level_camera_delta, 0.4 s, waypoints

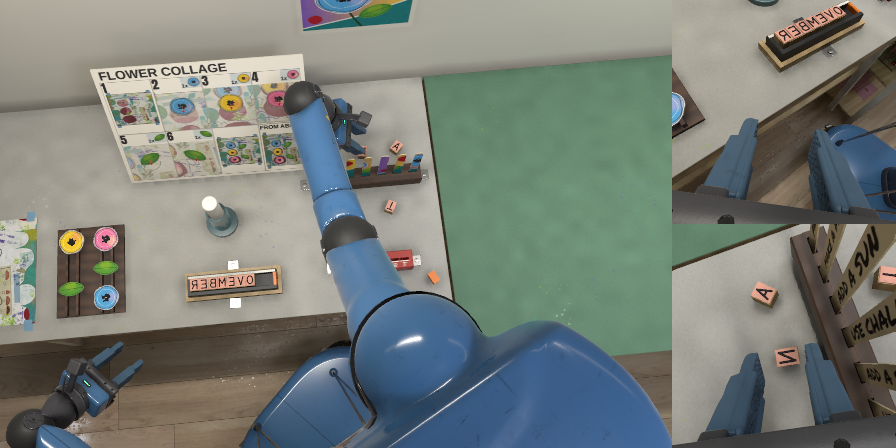R 51 1299 516, 50 86 -2, -5 1 -100, 36. L -415 1269 42, 46 68 57, 77 0 -63, 44. Base. Camera 1383, 0 97 24, 100 0 0

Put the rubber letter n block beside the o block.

R508552500500500500500 L500500500 B500500500
